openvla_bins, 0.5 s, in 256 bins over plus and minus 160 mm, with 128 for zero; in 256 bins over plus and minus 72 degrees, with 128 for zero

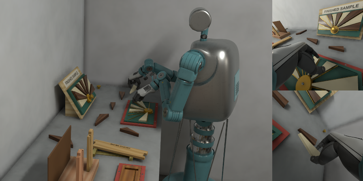R -15 -21 2138, 2 80 60, -96 -16 24, 18, tips 15 24 124, 15 68 126, 7 45 63. L 5 65 1897, -41 68 62, 71 -19 68, 23, tips 15 -21 124, 16 -73 125, 6 -44 74. Base. Camera 1529, 7 -94 -34

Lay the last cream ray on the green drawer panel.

128 128 128 128 128 128 7 128 128 128 128 128 128 128 128 128 128 128 128 128 128 128 62 128 128 128 128 128 128 128 128 128 132 176 134
